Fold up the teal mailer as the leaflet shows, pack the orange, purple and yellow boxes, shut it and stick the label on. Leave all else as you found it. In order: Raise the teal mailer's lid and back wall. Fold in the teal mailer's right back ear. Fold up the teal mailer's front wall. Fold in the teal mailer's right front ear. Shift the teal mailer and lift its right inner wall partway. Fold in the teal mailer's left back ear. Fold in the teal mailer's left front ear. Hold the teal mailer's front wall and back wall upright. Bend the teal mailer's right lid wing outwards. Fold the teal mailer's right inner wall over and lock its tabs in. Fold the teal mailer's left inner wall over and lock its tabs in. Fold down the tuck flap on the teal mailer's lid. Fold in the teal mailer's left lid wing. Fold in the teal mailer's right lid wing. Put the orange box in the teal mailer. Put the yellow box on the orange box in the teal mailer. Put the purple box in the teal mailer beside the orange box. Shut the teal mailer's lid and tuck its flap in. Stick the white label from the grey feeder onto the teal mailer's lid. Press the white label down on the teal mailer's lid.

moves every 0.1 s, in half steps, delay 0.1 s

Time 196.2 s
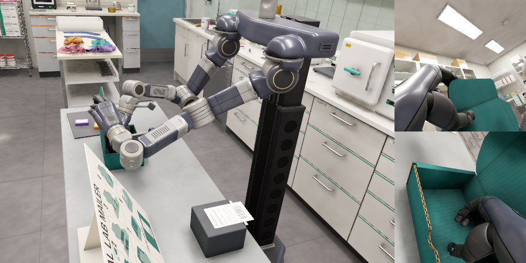C527 R438661517500600500457500410039t515521625i524575626m506574626r490540566l478539560e495635596 L429613497444528577526595484039t520480625i523426626m506427625r490460567l479461559e511614507

Ri500501500m501500500 L508506501482498531500t491499499
L508506501479498531500t490500499i501503499
Ri500499500 L508506501479496531500t488501499
Ri500498500 L508506501478496530500
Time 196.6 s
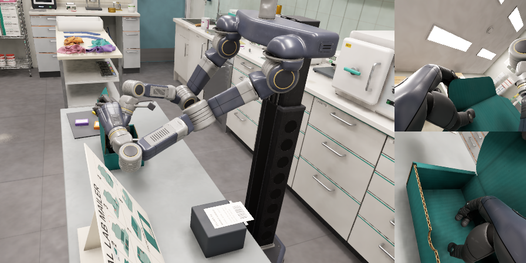C527 R438661517500600501457500410040t515520625i524578625m506573625r490540566l478539560e495635596 L431613497437525573504596471037t521478624i523425625m506427625r490460567l479461559e511615504

R503522503i500497500 L507506499477494528500t487502500i501503500
Ri500496500 L509508498474494528500t486503500
L510514499476494524500t485504500
Ri499495500 L510522499483492514500t486506499
